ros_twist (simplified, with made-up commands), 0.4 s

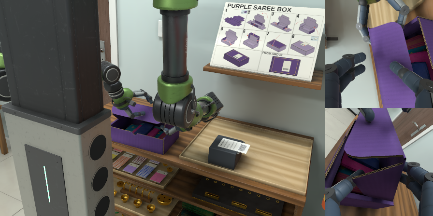R 446 -24 134, 30 90 -32, 67 4 74, 52, tips 0 -33 144, 12 37 146, -12 36 146. L 397 47 197, 75 -44 -50, -43 25 -87, 41, tips 0 28 145, 12 -30 147, -12 -31 147. Base. Camera -617 -543 715, 82 41 -41, 46 -89 3

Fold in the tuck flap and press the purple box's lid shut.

right_twist: {linear: {x: 0.000, y: 0.000, z: 0.000}, angular: {x: 0.00, y: 0.00, z: 0.00}}
right_gripper: {position: 0.037}
right_thumb: {thumb_x: 0.000, thumb_y: 0.000, thumb_z: 0.000}
right_index: {index_x: 0.000, index_y: 0.000, index_z: 0.000}
right_middle: {middle_x: 0.000, middle_y: 0.000, middle_z: 0.000}
left_twist: {linear: {x: -0.029, y: -0.001, z: 0.021}, angular: {x: 0.00, y: 0.00, z: 0.00}}
left_gripper: {position: 0.051}
left_thumb: {thumb_x: 0.000, thumb_y: 0.007, thumb_z: 0.001}
left_index: {index_x: 0.000, index_y: 0.000, index_z: 0.000}
left_middle: {middle_x: 0.000, middle_y: 0.000, middle_z: 0.000}
cmd_vel: {linear: {x: 0.000, y: 0.000}, angular: {z: 0.000}}
